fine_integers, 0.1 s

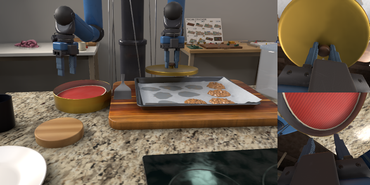R 383 -304 107, 8 -5 -100, 81 -58 9, 52. L 368 142 125, 10 0 -99, 2 -100 0, 30. Base. Camera 1324 -80 369, -93 8 -36, 8 100 0
38331,-30387,10696,27230,13966,723,5234,36834,14236,12452,-31353,-304,-1639,3044,0,0,0

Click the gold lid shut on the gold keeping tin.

37174,-36397,10878,26799,14586,658,5234,38319,8363,12576,-31667,70,-1658,14,7,-6,1
